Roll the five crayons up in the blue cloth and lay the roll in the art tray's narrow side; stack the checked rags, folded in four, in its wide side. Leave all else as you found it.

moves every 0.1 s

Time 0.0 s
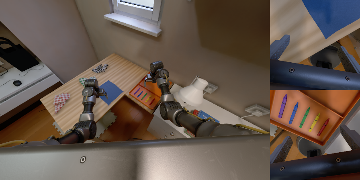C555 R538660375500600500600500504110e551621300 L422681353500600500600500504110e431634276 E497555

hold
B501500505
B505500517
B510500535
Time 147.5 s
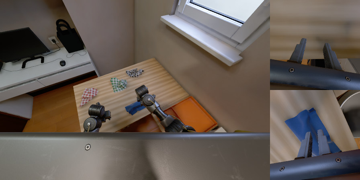C558 R519685333513599503514501401014e560637269 L442687298500600500598500521040e436640221 E500558

R526497496500513499500
R527497497500512499497
R530497498500512499500
R531497498500512500497
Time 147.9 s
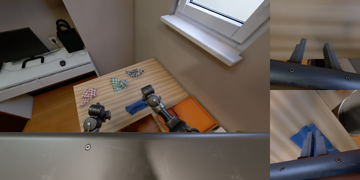C558 R532683331515599500495501400006e566638267 L442687298500600500598500521040e436640221 E500558

R532498497500513500500
R532498497501512499500
R533498498501512499500
R533498498500512499500
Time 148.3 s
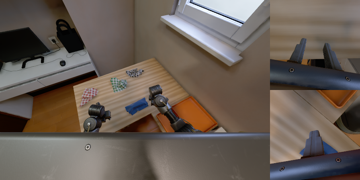C558 R543683330515599499480502402000e574639264 L442687298500600500598500521040e436640221 E500558

R532498497500513499500
R531498496501513499500
R530499494501512499500
R529499493500512500500
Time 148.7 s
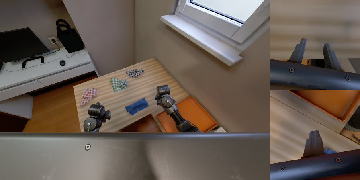C558 R556682329515599497462503407000e580639261 L442687298500600500598500521040e436640221 E500558

R527499492500512500500
R525499491501512499500
R522499489501512499500
R520500487500512499500
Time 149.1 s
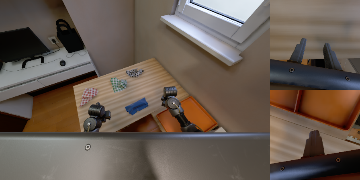C558 R567682325515599495447504415000e585639256 L442687298500600500598500521040e436640221 E500558

R518499485500512499500
R516500483501511499500e509500483
R515500482502511499500
R515501479501512499500
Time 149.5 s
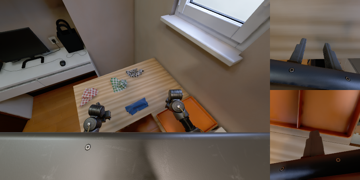C558 R575681318515599494432505427000e589639249 L442687298500600500598500521040e436640221 E500558

R516501478501512499500
R517501477501511499500
R516501476501511498500
R515501477501511498500
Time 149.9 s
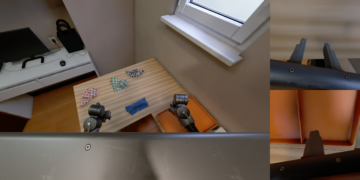C558 R581682309515599493421508439000e594638241 L442687298500600500598500521040e436640221 E500558

R514502478502511499500
R513502479501510499500
R512502480501509499500
R510502483501507499500
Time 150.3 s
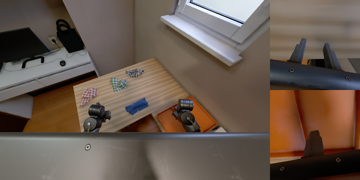C558 R587683300516598492414510451000e598636232 L442687298500600500598500521040e436640221 E500558

R508504485501505500500
R508505486
R507508487
R506510489
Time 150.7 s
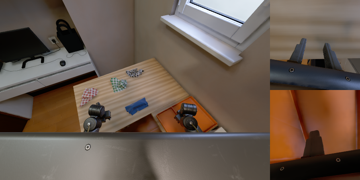C558 R590685294515599493411510455000e599635225 L442687298500600500598500521040e436640221 E500558

R504510491
R503508493
R502504496
hold
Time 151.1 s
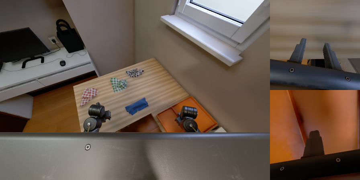C558 R591688291515599493411510455000e597635222 L442687298500600500598500521040e436640221 E500558

hold
R499500501499500500510
R495499505499498501500
R491497512499495502520
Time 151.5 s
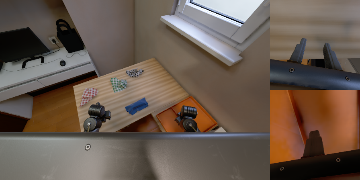C558 R591688292515599492412510454000e597635223 L442687298500600500598500521040e436640221 E500558

R484495520498493503500
R478493527497491504530
R474494530497491505500
R474495529497490505536
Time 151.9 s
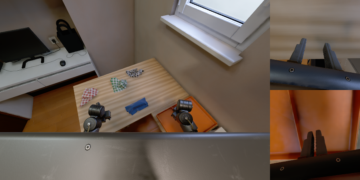C558 R583686302511599490417503444013e592638233 L442687298500600500598500521040e436640221 E500558

R474498525498489503500
R474499521499487501514
R473501518500486500500
R472501517500486500506
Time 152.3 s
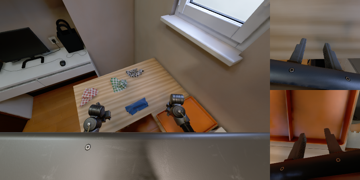C558 R572685311510599490428500430042e587640244 L442687298500600500598500521040e436640221 E500558

R469501516501485501500
R468501514500485501506
R467501513500485500500
R468502513500485500506
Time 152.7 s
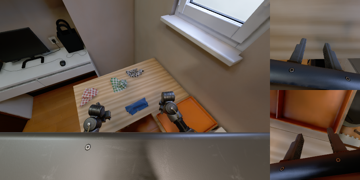C558 R560686317512599492445500417054e582640251 L442687298500600500598500521040e436640221 E500558

R469502513501485501500
R470502512500485501503
R471501512500485500500
R471502512500485500503
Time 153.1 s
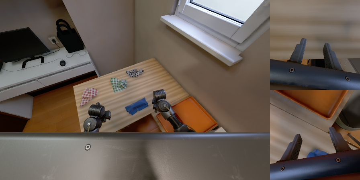C558 R547687322513599495464500407063e576640257 L442687298500600500598500521040e436640221 E500558

R472502512500485500500
R471502511500485500503
R471501511500484501500
R472502511500484501500
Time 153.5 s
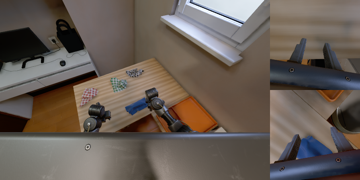C558 R536687327514599497485500401069e569639263 L442687298500600500598500521040e436640221 E500558

R472502510501484500500
R473503509501485500505
R474503510500485501500
R475503509500486501503
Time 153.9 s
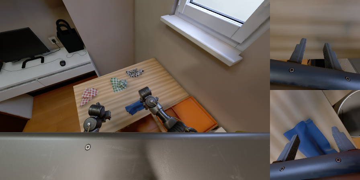C558 R524689331514599501507500400074e562638267 L442687298500600500598500521040e436640221 E500558

R476503509500486500500
R477503507500486500503
R479504506500486500500
R481504506500488500500
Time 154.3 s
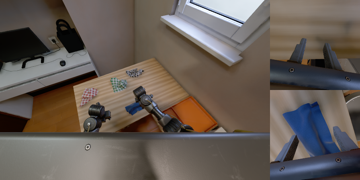C558 R515690334514599504527500404080e556636271 L442687298500600500598500521040e436640221 E500558

R482505505500490500500
R482506505500491501500
R483507505500492501500
R485508504500493500500
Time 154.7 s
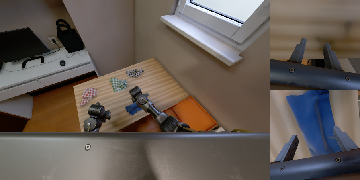C558 R508693336513599505539500408080e551634274 L442687298500600500598500521040e436640221 E500558

R488508502500494500500
R492509501500495500500
R496509501
R499510501
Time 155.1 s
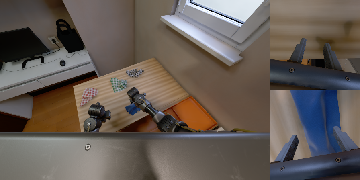C558 R504696337513599506545499411080e548633275 L442687298500600500598500521040e436640221 E500558

R500511501
R500512500
R500512500e502500503
R500511500e503499504
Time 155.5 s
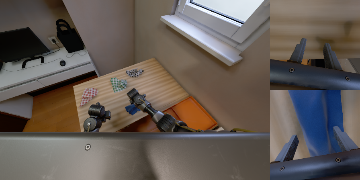C558 R504700337513599506545499411080e547633276 L442687298500600500598500521040e436640221 E500558

R501509500e503499503
R500505499e501499501
R500503500
hold
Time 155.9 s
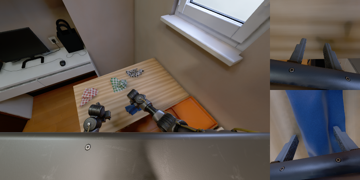C558 R504703337513599506545500411080e548632277 L442687298500600500598500521040e436640221 E500558

R500500500
hold
hold
R500500500500500500494
hold
